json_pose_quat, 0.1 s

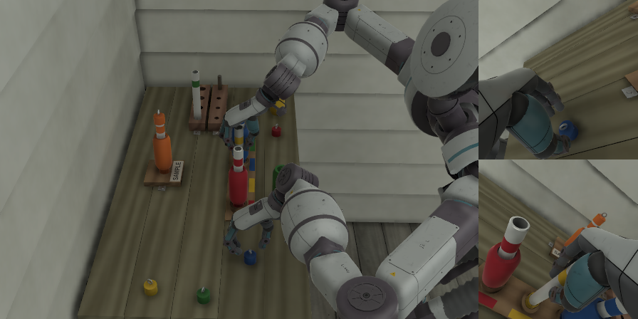R 688 -182 166, 3 -3 -100, 100 1 3, 15, tips 21 39 152, 34 73 154, 8 76 154. L 647 139 63, 0 0 -100, -98 -18 0, 46, tips 21 -25 153, 34 -91 155, 9 -92 154. Base. Camera 626 1314 1240, 3 -80 -60, -100 -4 0
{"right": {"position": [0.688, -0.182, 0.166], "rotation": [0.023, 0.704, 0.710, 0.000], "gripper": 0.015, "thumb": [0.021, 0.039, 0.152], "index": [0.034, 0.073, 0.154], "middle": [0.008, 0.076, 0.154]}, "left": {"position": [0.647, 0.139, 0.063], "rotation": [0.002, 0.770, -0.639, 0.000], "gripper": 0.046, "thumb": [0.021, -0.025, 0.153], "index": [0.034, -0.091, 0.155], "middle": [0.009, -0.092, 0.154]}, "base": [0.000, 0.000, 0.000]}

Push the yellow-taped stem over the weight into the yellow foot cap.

{"right": {"position": [0.689, -0.183, 0.165], "rotation": [0.020, 0.704, 0.710, -0.002], "gripper": 0.016, "thumb": [0.021, 0.038, 0.152], "index": [0.034, 0.074, 0.154], "middle": [0.008, 0.077, 0.154]}, "left": {"position": [0.647, 0.139, 0.046], "rotation": [0.002, 0.770, -0.638, -0.001], "gripper": 0.038, "thumb": [0.021, -0.029, 0.153], "index": [0.034, -0.087, 0.155], "middle": [0.009, -0.088, 0.154]}}
